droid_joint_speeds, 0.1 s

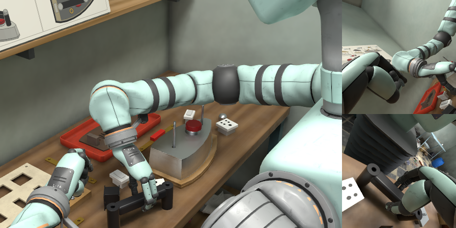R joints 82 24 -61 83 -110 115 57, 412 31 51, 0 0 -100, -93 35 0, 36, tips 13 15 104, 20 64 105, 5 64 105. L joints 33 79 -35 125 14 24 47, 451 132 166, 33 -78 -53, -20 48 -85, 0, tips 18 -37 67, 15 -39 104, 5 -37 62. Torso joints 173. Base. Camera -43 596 650, 50 -72 -49, -82 -58 3

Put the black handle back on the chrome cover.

[0.00, 0.00, 0.00, 0.00, 0.00, 0.00, 0.00, 0.63, 0.000, 0.041, 0.000, 0.000, -0.041, 0.000, 0.000, -0.045, -0.005, 0.00, 0.00, 0.00, 0.00, 0.00, 0.00, 0.00, 1.00, 0.000, 0.000, 0.000, 0.000, 0.000, 0.000, 0.000, 0.000, 0.000, 0.000, 0.000, 0.000, 0.00]
